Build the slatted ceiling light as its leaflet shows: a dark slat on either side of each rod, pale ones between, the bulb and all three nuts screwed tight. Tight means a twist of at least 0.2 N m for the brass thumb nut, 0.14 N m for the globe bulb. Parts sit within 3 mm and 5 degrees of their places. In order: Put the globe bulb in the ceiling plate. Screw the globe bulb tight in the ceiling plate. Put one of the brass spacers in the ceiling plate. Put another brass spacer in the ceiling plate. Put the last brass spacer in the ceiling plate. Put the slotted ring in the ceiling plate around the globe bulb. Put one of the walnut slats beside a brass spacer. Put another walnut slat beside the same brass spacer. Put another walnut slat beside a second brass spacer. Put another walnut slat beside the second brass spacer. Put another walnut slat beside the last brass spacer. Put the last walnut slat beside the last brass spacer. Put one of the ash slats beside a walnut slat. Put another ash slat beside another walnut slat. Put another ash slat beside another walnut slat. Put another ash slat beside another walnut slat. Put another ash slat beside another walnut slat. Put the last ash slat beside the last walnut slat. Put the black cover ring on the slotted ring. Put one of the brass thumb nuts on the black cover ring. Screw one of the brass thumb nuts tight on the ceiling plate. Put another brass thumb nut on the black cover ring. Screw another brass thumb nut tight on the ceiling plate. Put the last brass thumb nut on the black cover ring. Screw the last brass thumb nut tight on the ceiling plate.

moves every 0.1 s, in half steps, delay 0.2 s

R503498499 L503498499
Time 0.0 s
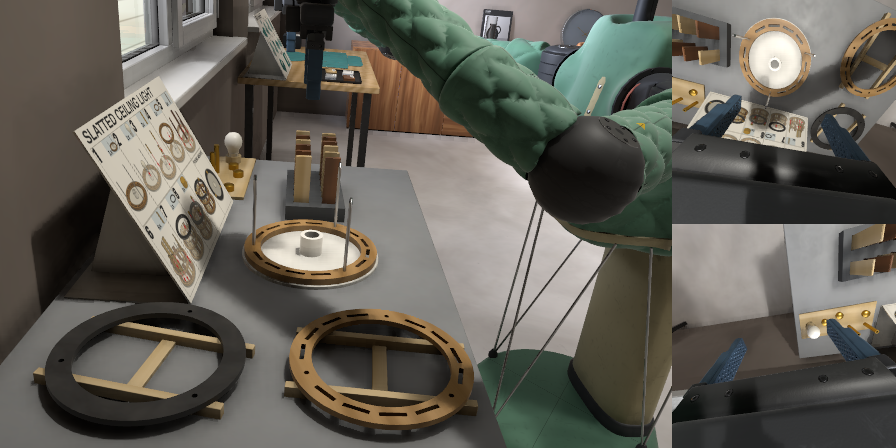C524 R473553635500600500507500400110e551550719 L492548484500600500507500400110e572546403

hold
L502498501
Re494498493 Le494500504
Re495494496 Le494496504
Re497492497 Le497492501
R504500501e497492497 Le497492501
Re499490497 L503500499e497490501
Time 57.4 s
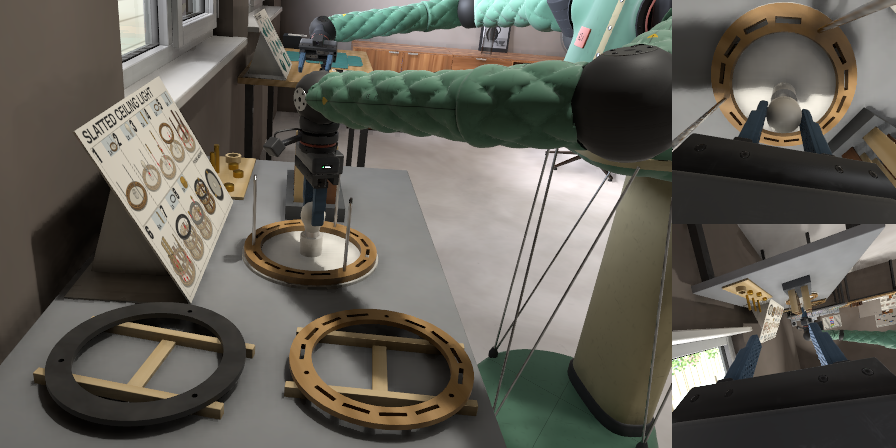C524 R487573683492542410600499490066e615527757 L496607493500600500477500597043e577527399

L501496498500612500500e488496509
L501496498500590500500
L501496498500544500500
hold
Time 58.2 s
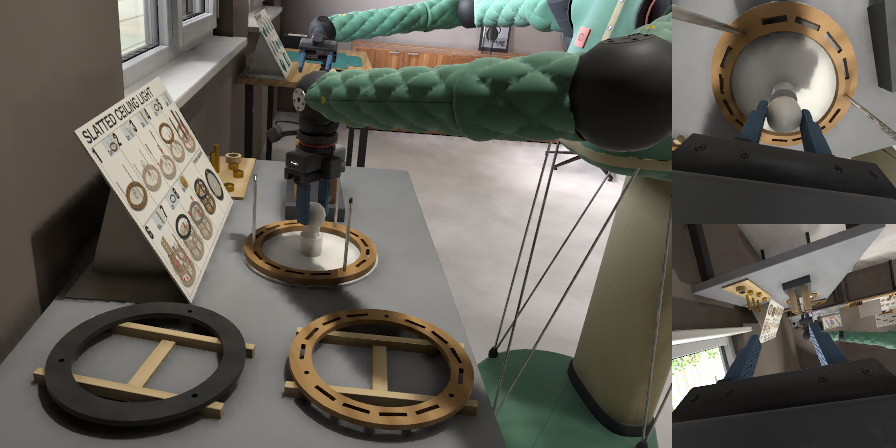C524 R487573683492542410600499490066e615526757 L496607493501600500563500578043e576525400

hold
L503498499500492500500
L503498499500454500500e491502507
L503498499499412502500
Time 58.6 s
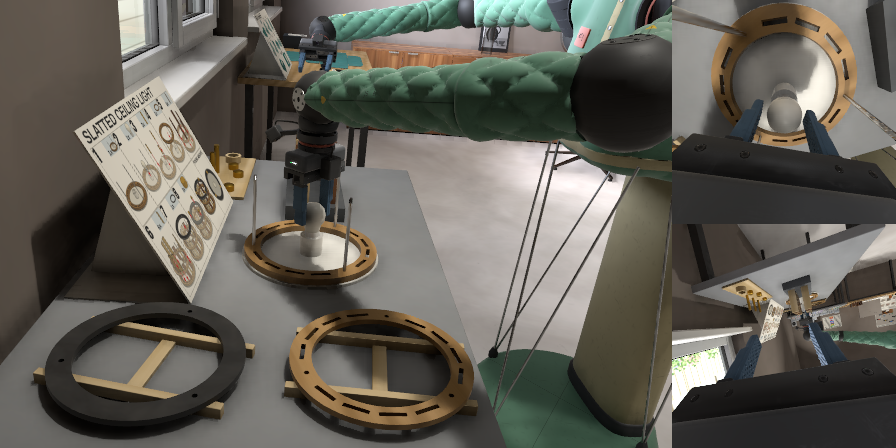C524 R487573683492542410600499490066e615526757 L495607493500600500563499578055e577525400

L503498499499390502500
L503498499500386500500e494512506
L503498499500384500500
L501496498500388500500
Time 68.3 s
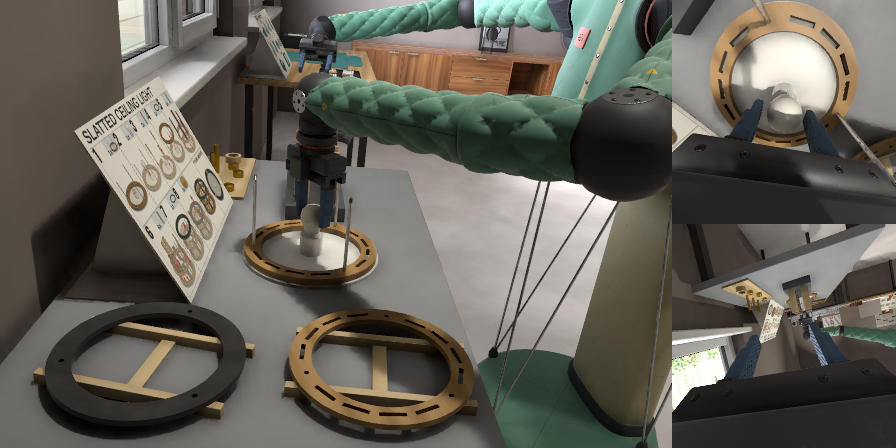C524 R487573683492542410600499490066e615527757 L495608493500600500573500431055e580539400

L503498499500388500500e495516509
L503498499500394500500
L501496498499430502500
L503500499500474500500
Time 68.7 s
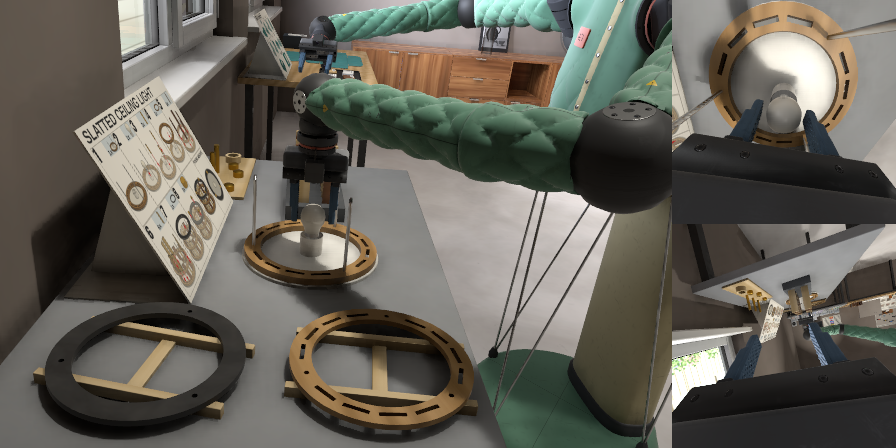C524 R487573683492542410600499490066e615527757 L496608493500600500600500506055e581542400

L503498499500496500500
L503498499500500500483
hold
hold
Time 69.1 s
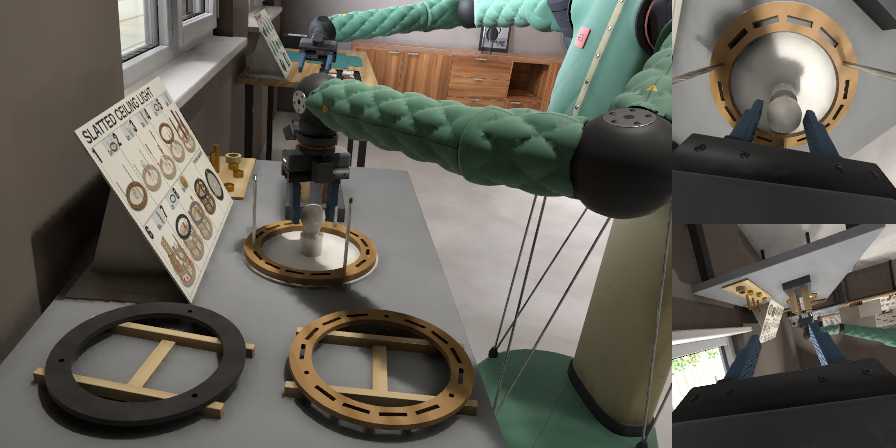C524 R487573683492542410600499490066e615527757 L496608493500600500593500536055e581544400

L501496498
hold
hold
L501496498500508500500
L501496498500546500500
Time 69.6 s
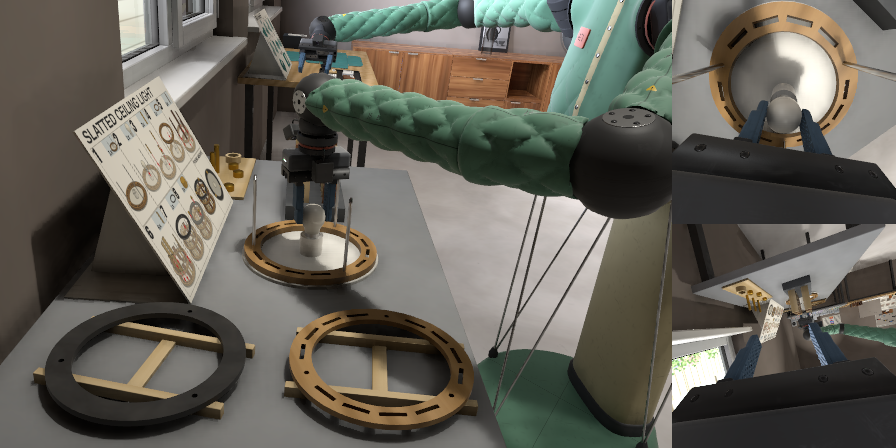C524 R487573683492542410600499490066e615527757 L496608493501600500593499536043e581544400

L501496498500588500500e490488503
L501498498502608501500
L501498498502614501500e488482504
L501498498500616500500
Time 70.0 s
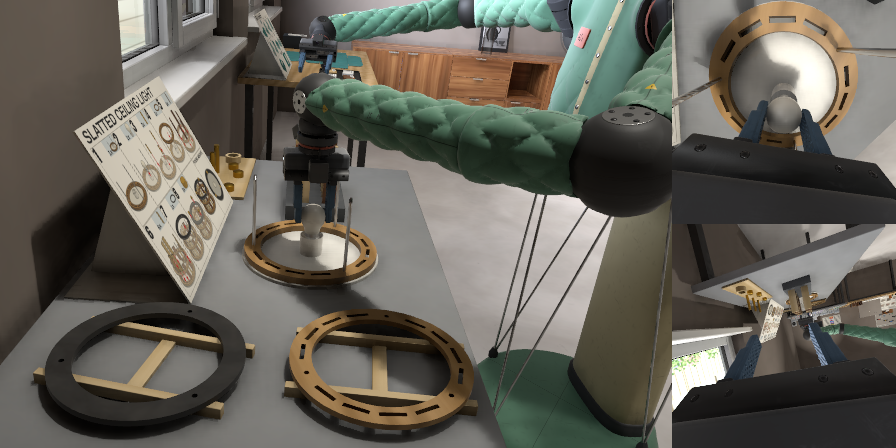C524 R487573683492542410600499490066e615527757 L496608493501600500600500506043e580542400

L501498498500614500500
L501498498500614500500e490490505
L501496498502616501500
L501498498502616501500
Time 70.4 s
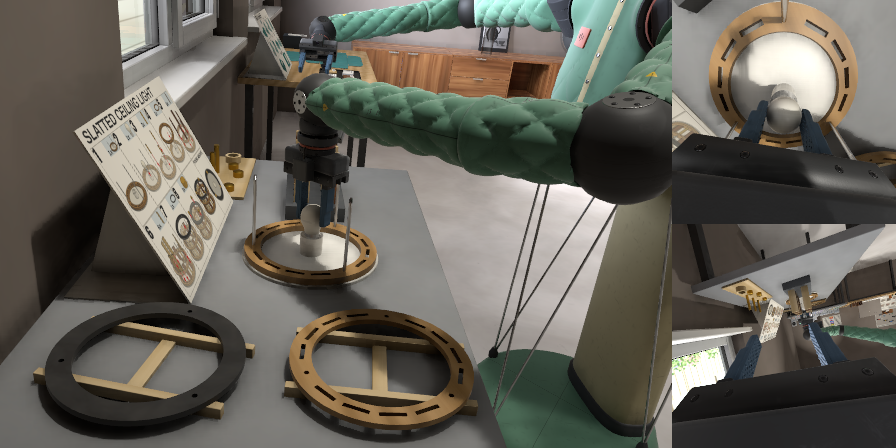C524 R487573683492542410600499490066e615527757 L496608493500600500572500431043e580539400

L501498498500614500500e487486506
L501498498502616501500
L501498498502616501500
L501498498502616501500e489492507
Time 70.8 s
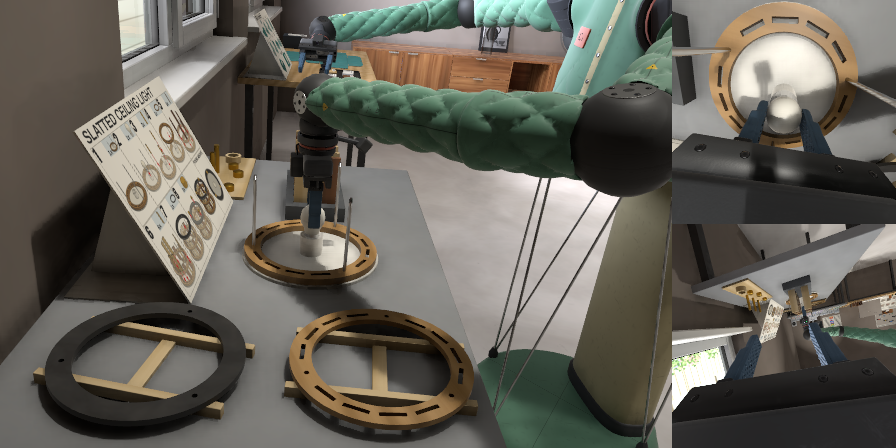C524 R487573683492542410600499490066e615527757 L496608493500600500499500400043e579536400

L501498498500614500500
L500496500500614500500e487484506
L500496500500614500500
L500496500502616501500
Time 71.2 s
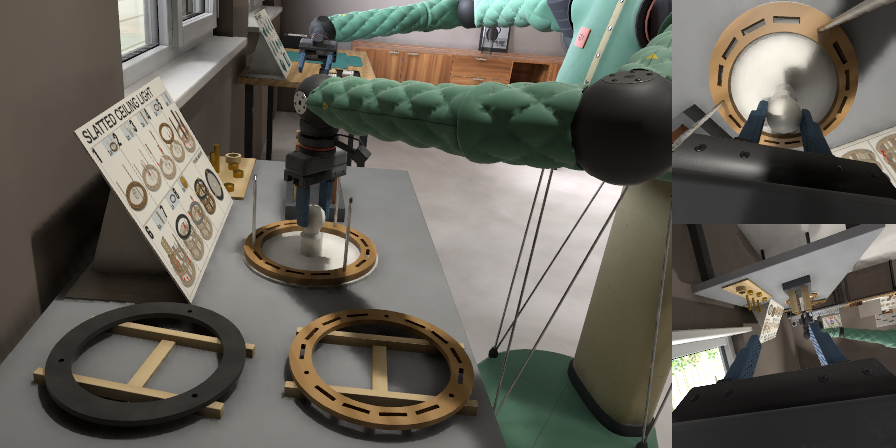C524 R487573683492542410600499490066e615527757 L496608493500600500426500433043e579533400

L501496498503616499500
L501496498501616498500e486488508
L501496498500616500500
L502496501500616500500
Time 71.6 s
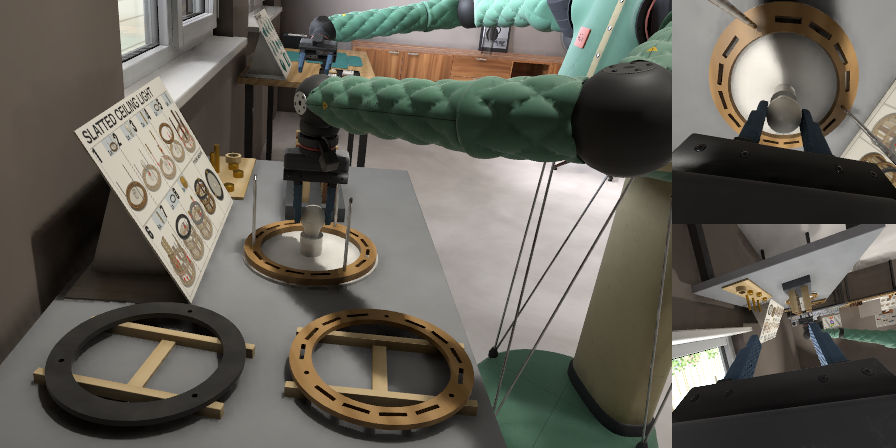C524 R487573683492542410600499490066e615527757 L496609493500600500400500508043e578531399

L503496499500614500500e489490507
L503496499500614500500
R503496499 L503496499500614500500
L503496499500612500500e489490507
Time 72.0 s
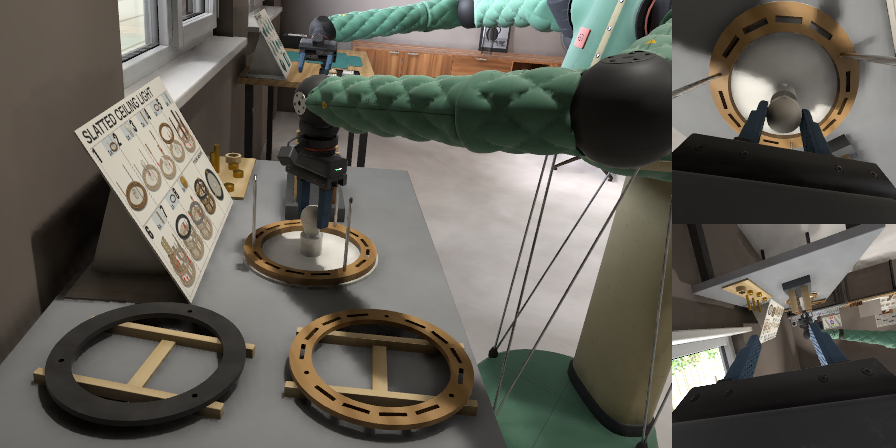C524 R487573683492542410600499490066e615527757 L496609493500600500439500579043e577528400

L503496499500614500500
L503496499500614500500
L503496499500606500500e489490507
L501496498501568498500
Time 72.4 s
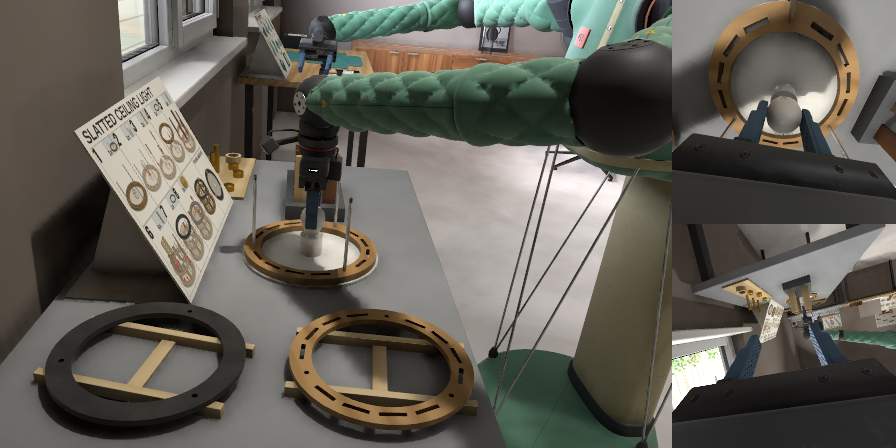C524 R487573683492542410600499490066e615526757 L496609493500600500517500599043e577526400

hold
L501496498500504500500
hold
L501496498502500501513
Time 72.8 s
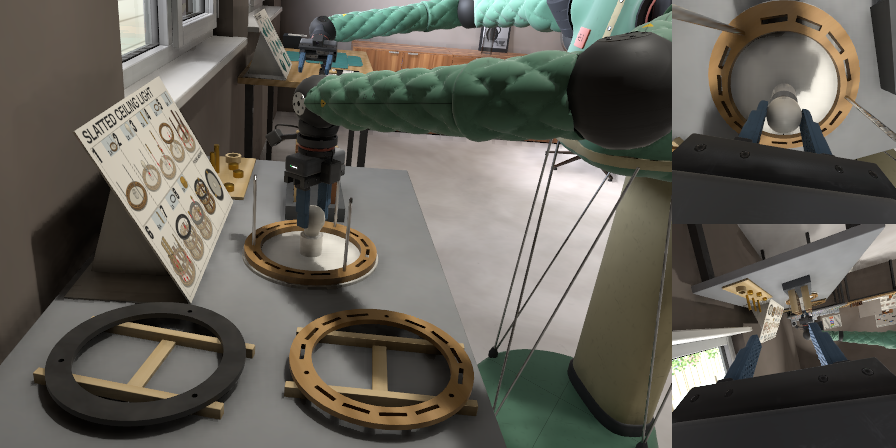C524 R487573683492542410600499490066e615527757 L496609493500600500563500578043e576524400

hold
hold
hold
L503498499500492500500
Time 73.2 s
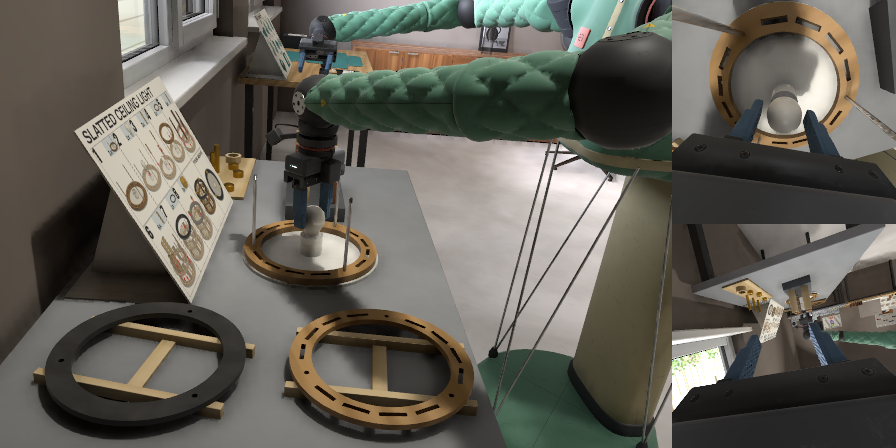C524 R487573683492542410600499490066e615527757 L495609493500600500563500578056e576524400

L503498499500458500500
L503498499500420500500
L503498497500400500500e493512508
L503498497500394500500
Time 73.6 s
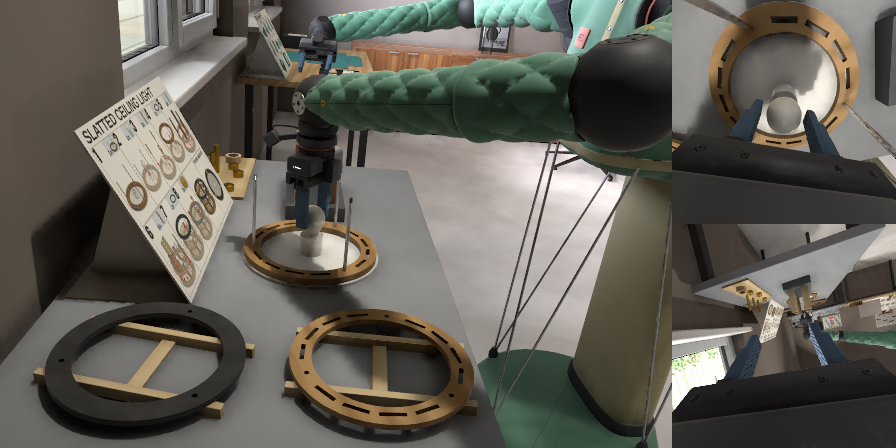C524 R487573683492542410600499490066e615527757 L495609493500600500547500589056e576525400

L503498499497394501500
L503498499498394499500e494514506
L500496500500394500500
L501498498500396500500
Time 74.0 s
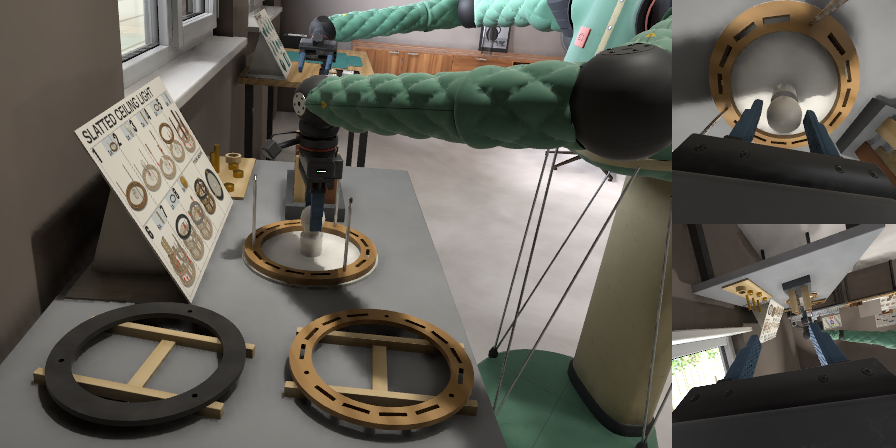C524 R487573683492542410600499490066e615526757 L496609493500600500472500596056e577527400

L503498499499394502500e493512508
L503498497499396502500
L503498499500396500500
L503498499500394500500e493516508
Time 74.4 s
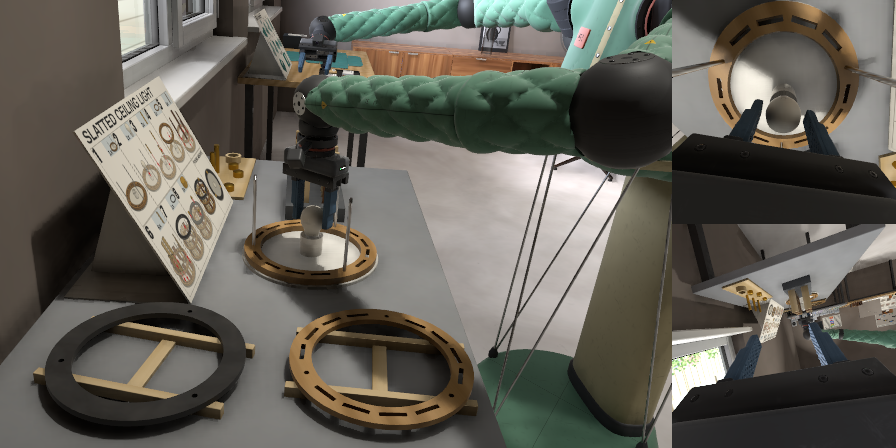C524 R487573683492542410600499490066e615527757 L495609493500600500414500551056e577529400

L503498499500394500500
L503498499500394500500
L503498499500396500500e492516510
L501496498500402500500
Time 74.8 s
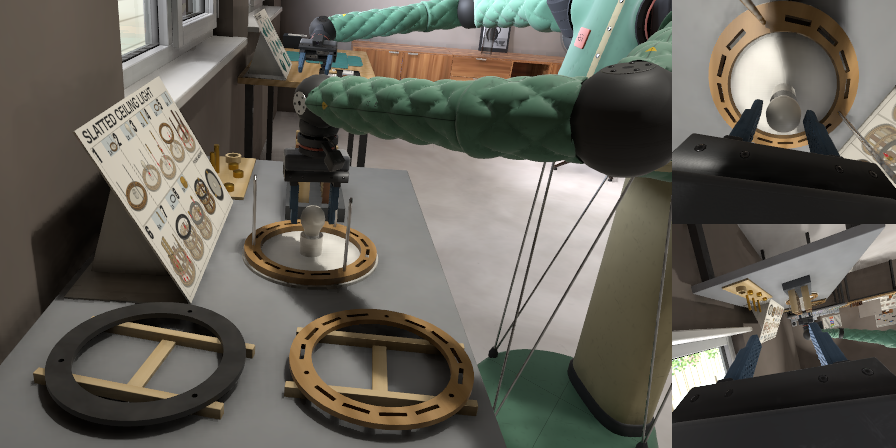C524 R487573683492542410600499490066e615527757 L496609493500600500403500477056e578531400

L501496498500438500500
L503500499500476500500
hold
L503498499500500500482
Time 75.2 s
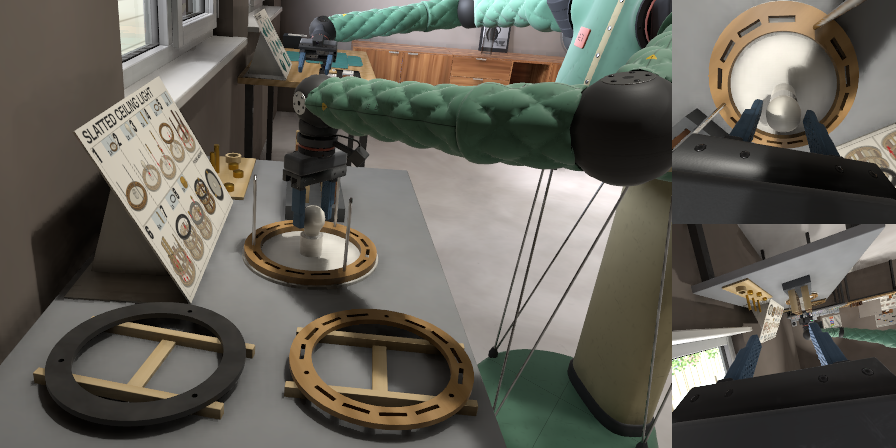C524 R487573683492542410600499490066e615527757 L495609493500600500430500428056e579534400

hold
hold
hold
L501498498500508500500
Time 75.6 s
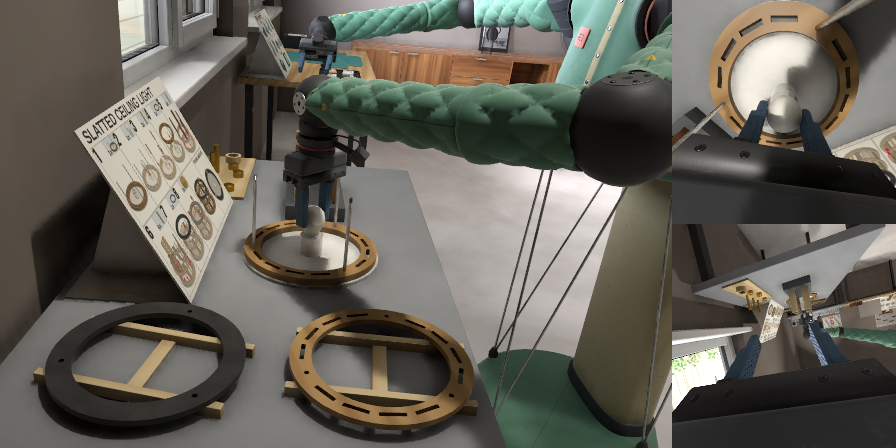C524 R487573683492542410600499490066e615527757 L496609493500600500431500428043e578534400

L501498498500542500500e489494507
L503498499500580500500
L501498498502600501500
L501498498502604501500e489490507
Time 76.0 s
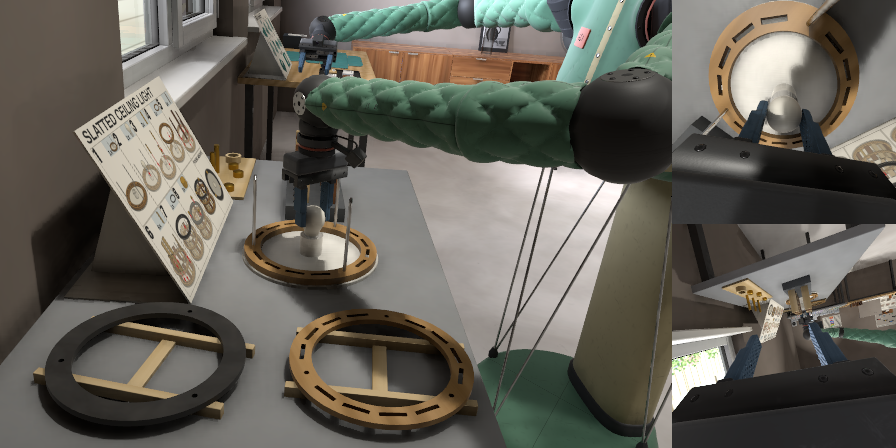C524 R487573683492542410600499490066e615527757 L496609493500600500418500443043e578533400

L501498496500604500500
L501498498500604500500
L501498498500604500500
L501498498500602500500e486490510
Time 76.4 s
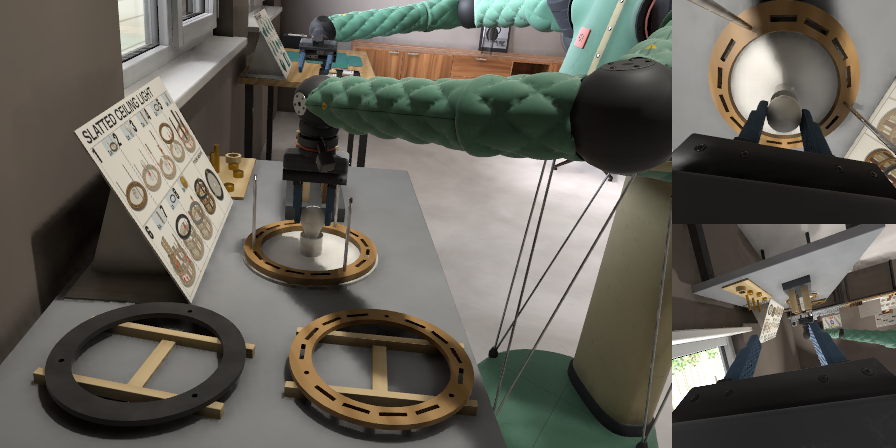C524 R487573683492542410600499490066e615527757 L496609493500600500401500515043e578531400

L501496498500604500500
L501496498500604500500
L501496498500604500500e489492507
L501498498500606500500
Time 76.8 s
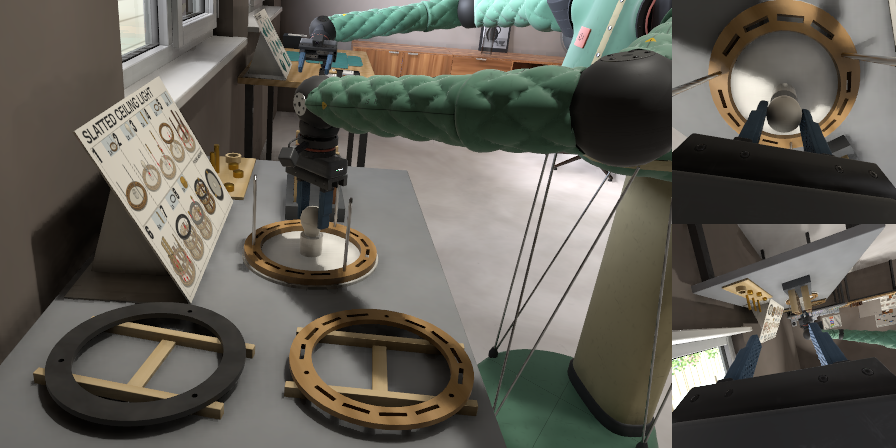C524 R487573683492542410600499490066e615527757 L496609493500600500437500577044e577529400

L503498499500604500500
L503498499502600501500e488492509
L503498499502566501500
hold
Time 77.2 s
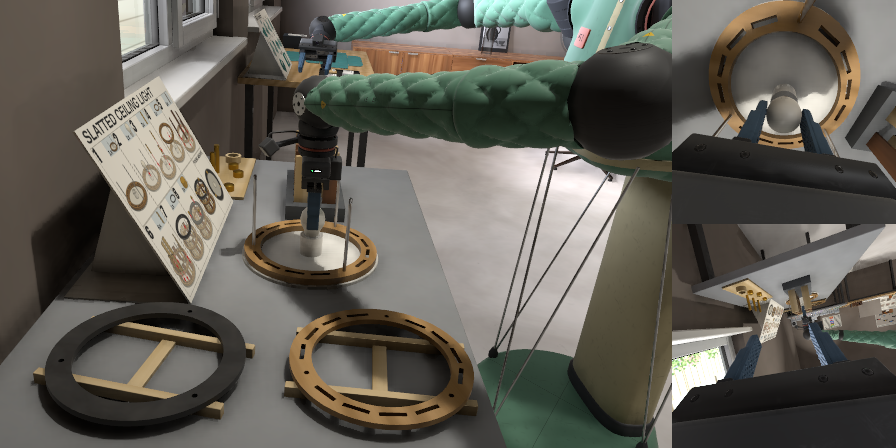C524 R487573683492542410600499490066e615527757 L496609493500600500506500600045e577527400

L503498499500506500500
hold
L501498498500502500514
hold
hold
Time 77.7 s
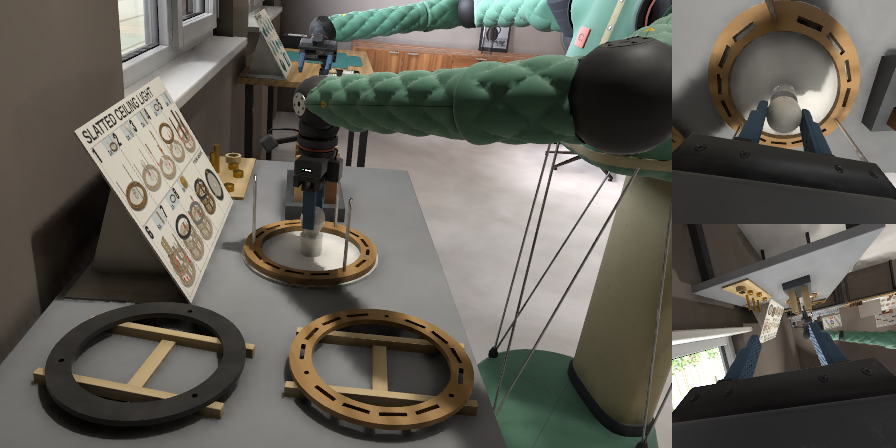C524 R487573683492542410600499490066e615526757 L496609493500600500525500597043e576526400

hold
L503494499
L503476499
L503454499
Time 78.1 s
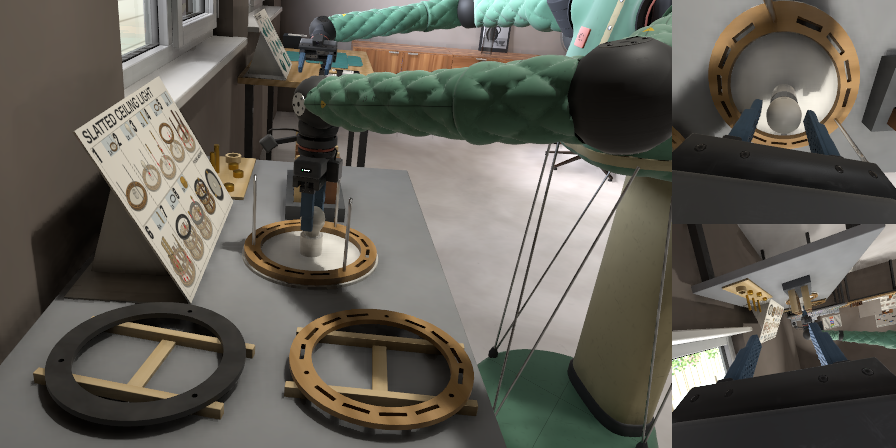C524 R487573683492542410600499490066e615526757 L495609493500600500525500597057e576526400

L501430503
L495414513500496500494
L483418536500488500500e463470527
L469434561500478500491
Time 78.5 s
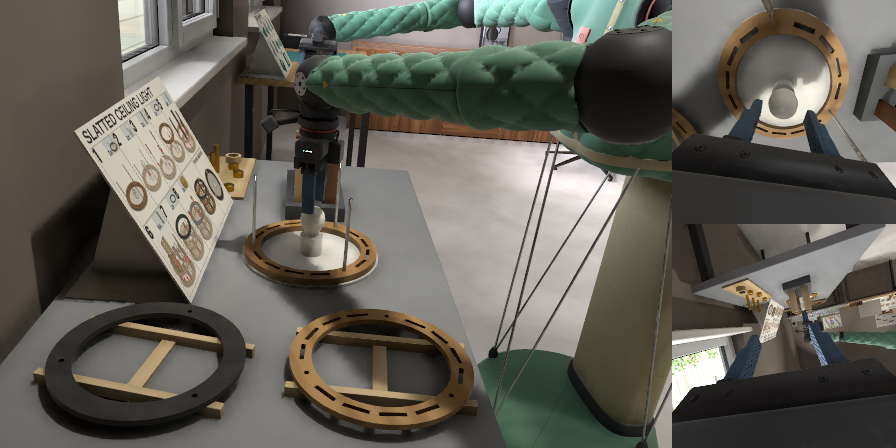C524 R487573683492542410600499490066e615526757 L495599494500600500525500597057e577523399

L457456582500472500500
L447470593500468500493
L442480594500466500500e415502588
L440482589500464500492e421496588
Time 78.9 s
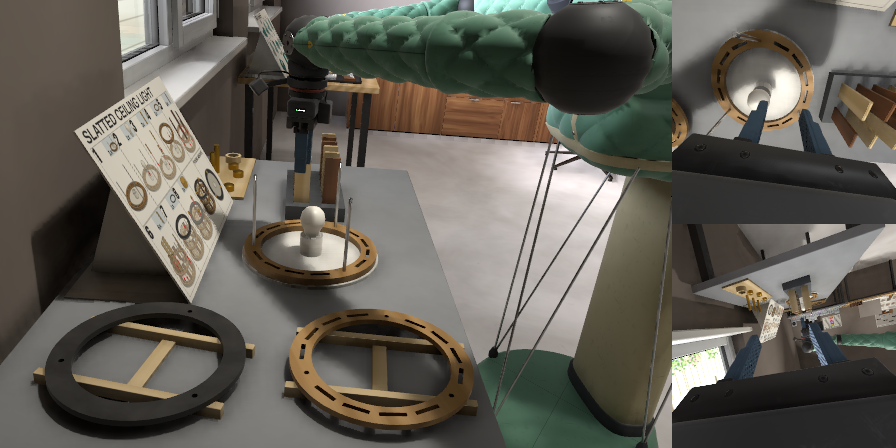C524 R487573683492542410600499490066e615527757 L488587508500600500509500600036e567518407

L436480587500464500500
L432480586499464502500
L429478583501466503500
L423478583501466503500
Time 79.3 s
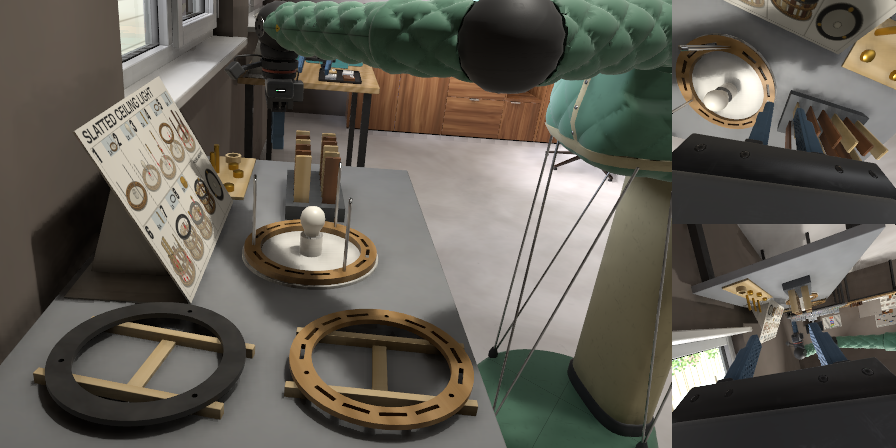C524 R487574683492542410600499490066e615527757 L474583527501600500483500599028e552517424

L421482576499466502500e439496608
L418484572499464502500e441494615
Re483508494 L414492567501466503500e447504615
L413504564501466503500
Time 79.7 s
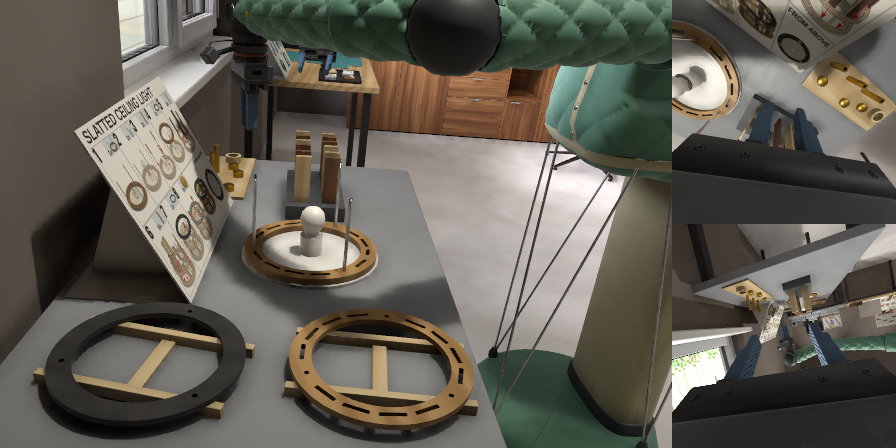C524 R487574683492542410600499490066e615527757 L458580544501600500459501591028e539516444

L421528552499470502500
L433552544499474502500
L454572526501484503500
L474586514501490503500e487550564
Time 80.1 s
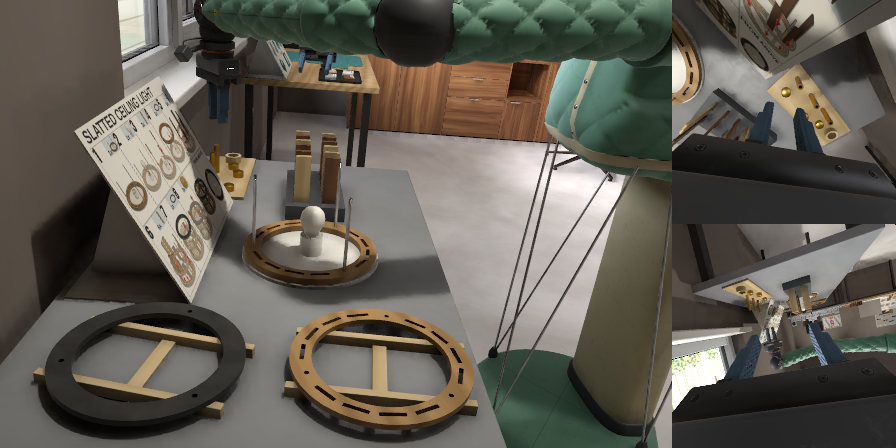C524 R487574683492542410600499490066e615526757 L440583557501600500439501579028e530517465

L491574501
L499554497
L501528496
L503508499
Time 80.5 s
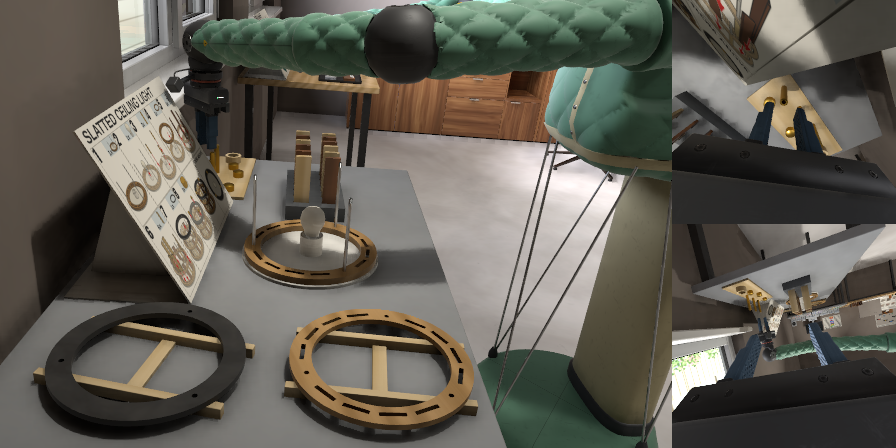C524 R487573683492542410600499490066e615526757 L435599561500600500434500575028e528525475

hold
hold
L504512499
L506528500
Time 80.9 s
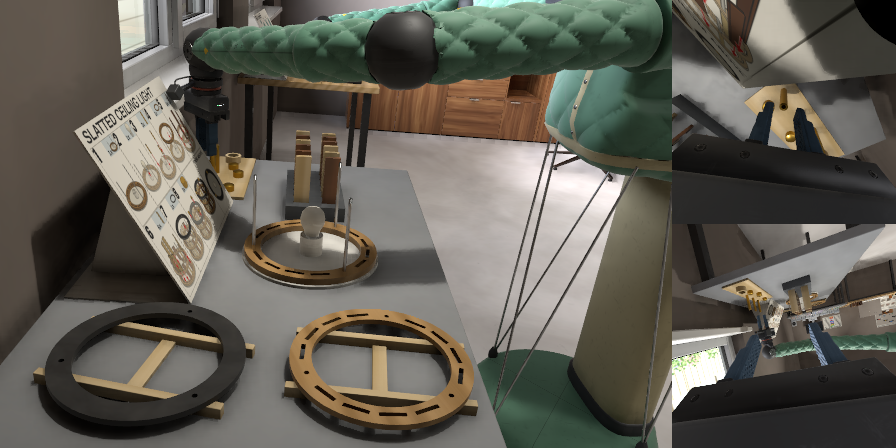C524 R487573683492542410600499490066e615526757 L435602561500600500434500575028e528527475

L506536500
L503532499501500498480
L503518499
L503506499
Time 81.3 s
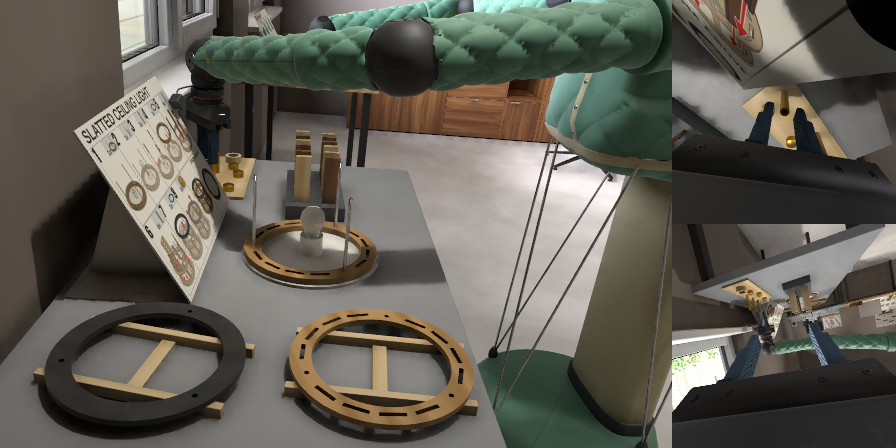C524 R487573683492542410600499490066e615526757 L435607561500600500434500575028e528530476

hold
hold
hold
L503498499500500500500
hold
